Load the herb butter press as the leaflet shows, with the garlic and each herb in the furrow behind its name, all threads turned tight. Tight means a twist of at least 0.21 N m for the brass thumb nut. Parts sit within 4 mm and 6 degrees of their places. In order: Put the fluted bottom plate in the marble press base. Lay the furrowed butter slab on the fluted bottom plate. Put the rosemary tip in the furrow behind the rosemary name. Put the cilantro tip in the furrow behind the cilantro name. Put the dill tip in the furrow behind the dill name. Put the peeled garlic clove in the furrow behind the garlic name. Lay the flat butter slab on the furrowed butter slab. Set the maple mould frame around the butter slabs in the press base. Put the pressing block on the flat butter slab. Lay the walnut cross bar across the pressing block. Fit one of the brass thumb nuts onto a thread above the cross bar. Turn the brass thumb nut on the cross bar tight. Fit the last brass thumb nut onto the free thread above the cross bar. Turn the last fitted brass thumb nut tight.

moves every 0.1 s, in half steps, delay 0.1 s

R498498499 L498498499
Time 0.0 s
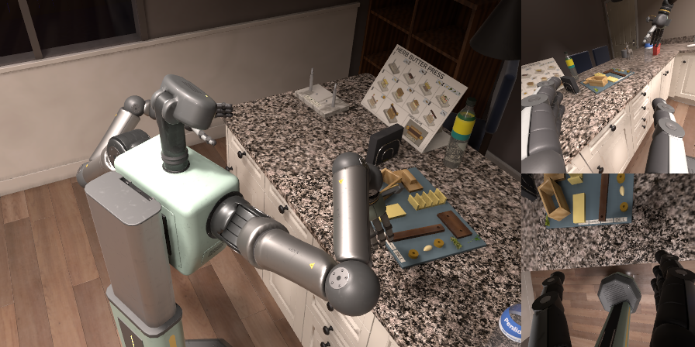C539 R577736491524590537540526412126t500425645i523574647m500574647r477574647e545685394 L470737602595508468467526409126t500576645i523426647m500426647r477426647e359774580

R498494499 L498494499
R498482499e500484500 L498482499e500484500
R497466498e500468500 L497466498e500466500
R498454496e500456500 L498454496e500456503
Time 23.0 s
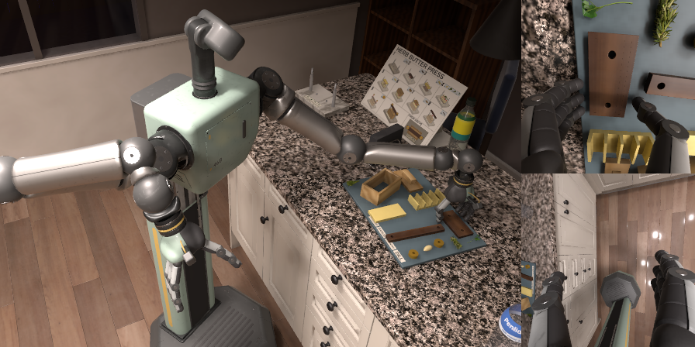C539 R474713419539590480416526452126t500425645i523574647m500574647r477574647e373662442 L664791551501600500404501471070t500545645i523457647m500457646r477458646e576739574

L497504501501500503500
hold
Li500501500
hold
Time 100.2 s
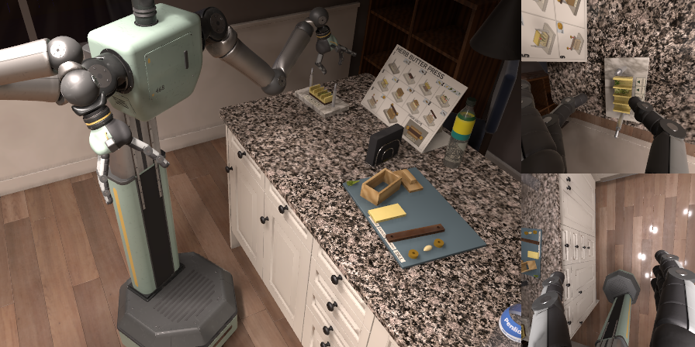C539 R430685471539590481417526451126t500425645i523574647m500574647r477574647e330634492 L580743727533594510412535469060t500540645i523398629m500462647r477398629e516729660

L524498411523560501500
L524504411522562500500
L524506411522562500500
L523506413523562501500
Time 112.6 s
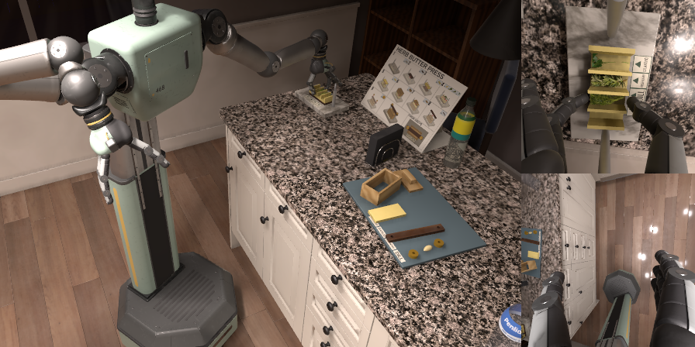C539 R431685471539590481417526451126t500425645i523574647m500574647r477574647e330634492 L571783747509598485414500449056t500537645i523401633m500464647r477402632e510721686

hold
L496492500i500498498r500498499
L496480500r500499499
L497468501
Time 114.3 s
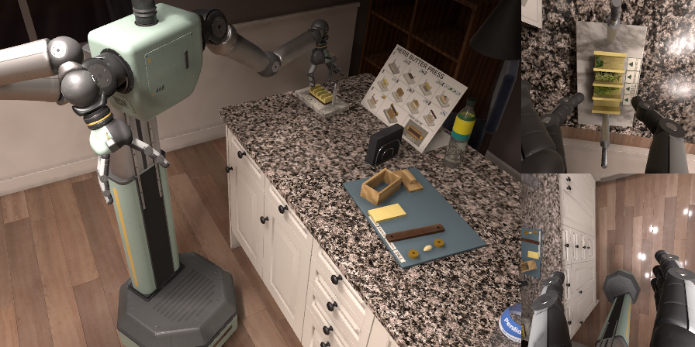C539 R431685471539590481417526451126t500425645i523574647m500574647r477574647e330634492 L571772747509598485414500449078t500548647i523398629m500452649r477397629e509721687

hold
Lt500510497
Lt500504498
Lt500502499
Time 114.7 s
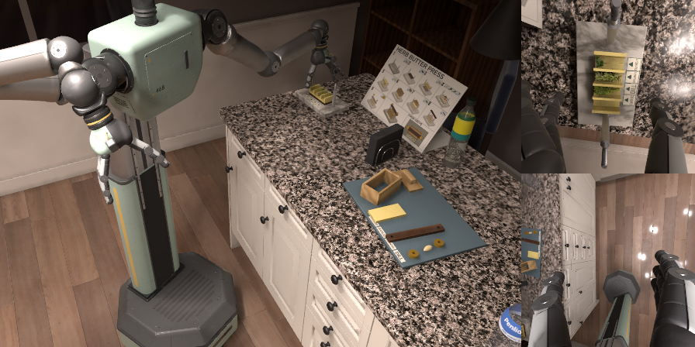C539 R431685471539590481417526451126t500425645i523574647m500574647r477574647e330634492 L571772747509598485414500449126t500574646i523398629m500427647r477397629e509721687

L496490500501500498500t500497500m500503500
L496478500508500495500t500494500m500506500
L496462500514498493500t500491500m500509500
L495442497522498488500t500490499m500510499
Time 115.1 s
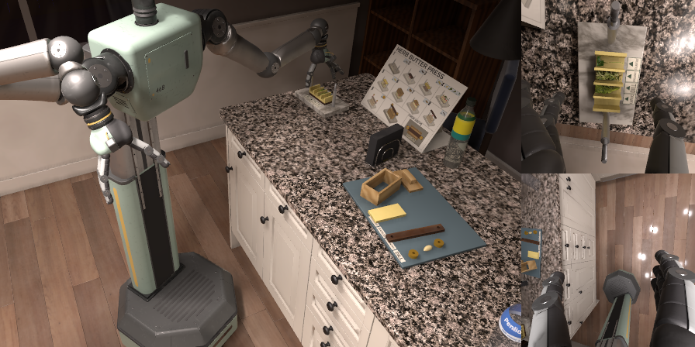C539 R431685471539590481417526451126t500425645i523574647m500574647r477574647e330634492 L571770747510599487414502449124t500572646i523398629m500430647r477397629e509723686

L495430492527500484500t500491499m500510499
L496428481528504482500t500492499m500510499
L499434461527510484500t500493500m500510500
L501446439523518486500t500494500m500510500e465538470
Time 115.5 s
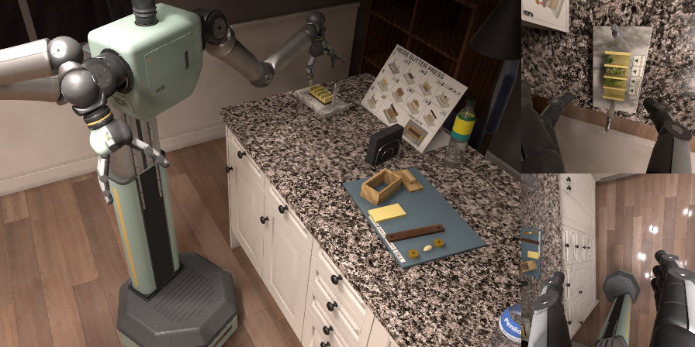C539 R431685471539590481417526451126t500425645i523574647m500574647r477574647e330634492 L571756745521598506415521451100t500561645i523398629m500443647r477397629e502731681

L502466423516526489500t500493500m500511499
L505482411512530493500t500492500m500511494
L507494404509532497500t500492500m500511490
L507498400508534498500t500491499m500511487
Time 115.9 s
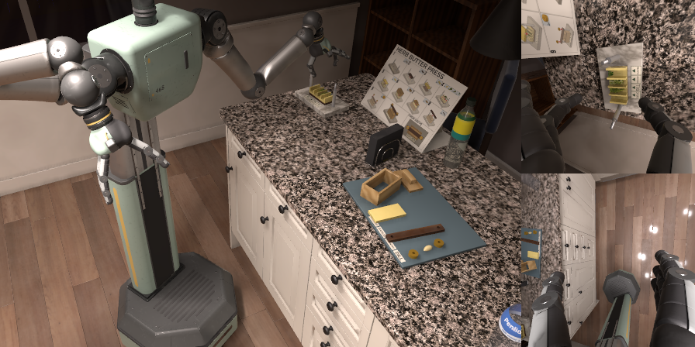C539 R430685471539590481417526451126t500425645i523574647m500574647r477574647e330634492 L573748726532594515410535474076t500553645i523398629m500459643r477397629e494741670

L508498403507534497500t500491496m500510489
L508498403507534497500t500491493m500510494
L506498402508534498500t500491490m500510498
L507498404509534497500t500491488m500505500
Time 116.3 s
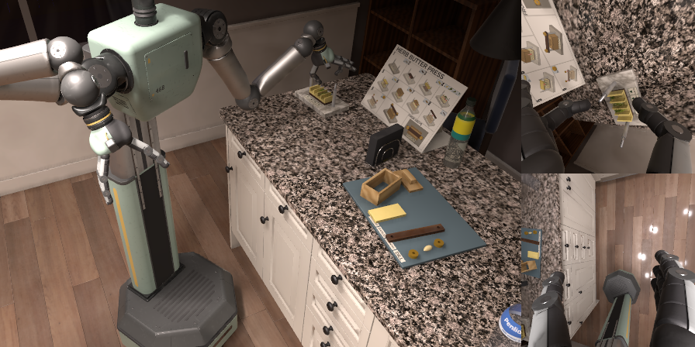C539 R430685471539590481417526451126t500425645i523574647m500574647r477574647e330634492 L575748704537592512407537500052t500542641i523398629m500472631r477397629e490745660

L507500404509534497500t500491490m500505500
L508498403509534497500t500491494
L508498403509532497500t500493498m500502500
L507500404510532495500t500494500
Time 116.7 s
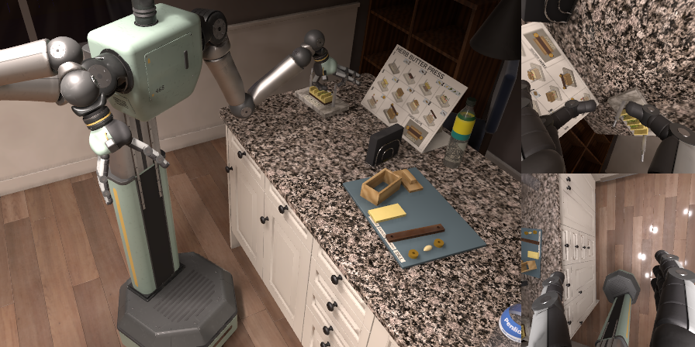C539 R430685471539590481417526451126t500425645i523574647m500574647r477574647e330634492 L577748682542590509412539527035t500530629i523398629m500478631r477397629e485748652

L508500403512534496500t500495500
L507498404512532496500t500496500
L506498402512532493500
L508500403512532493500
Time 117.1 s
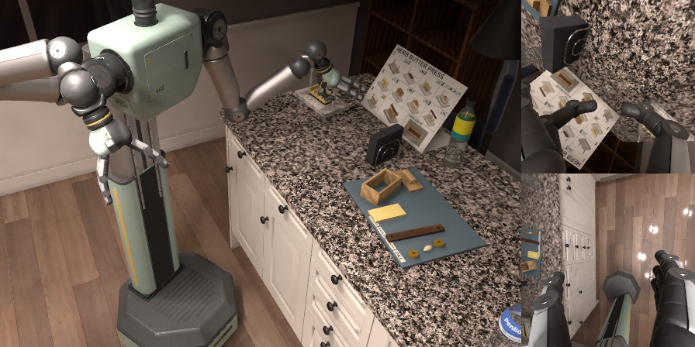C539 R430685471539590481417526451126t500425645i523574647m500574647r477574647e330634492 L579747663546588507421538548029t500525629i523398629m500478631r477397629e481750650

L507498404513532494500
L507498412512530496500
L506498425510526495500
L504498446508518495500
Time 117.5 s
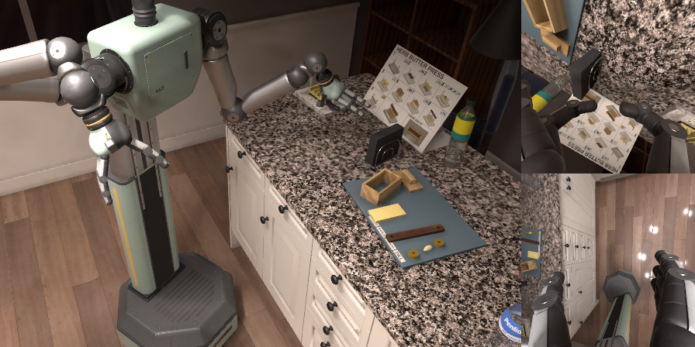C539 R430685470539590481417526451126t500425645i523574647m500574647r477574647e330634492 L580747642551586504436535569028t500524629i523398629m500478631r477397629e479750650

L503500469504510498500
L500500488
L500498500498502499500
hold
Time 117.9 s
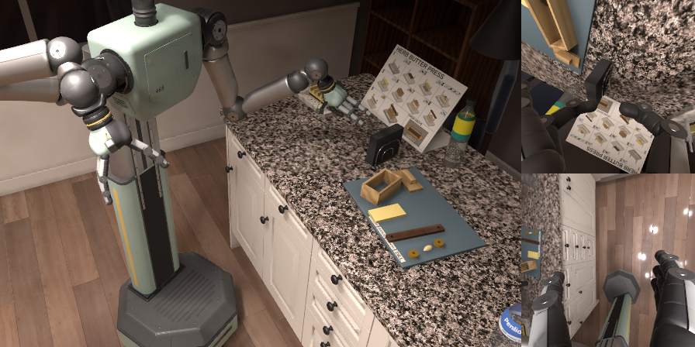C539 R430685470539590481417526451126t500425645i523574647m500574647r477574647e330634492 L581747634553585503443533576028t500524629i523398629m500478631r477397629e480750652

hold
B502500500
B509498500
L499500502 B520496500
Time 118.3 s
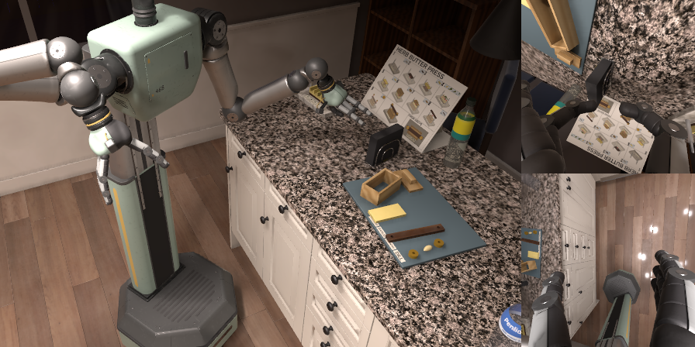C539 R430685470539590481417526451126t500425645i523574647m500574647r477574647e330634492 L581747633553585502444533576028t500524629i523398629m500478631r477397629e480750651

B530493500
B539491499
B547490499
B552489499
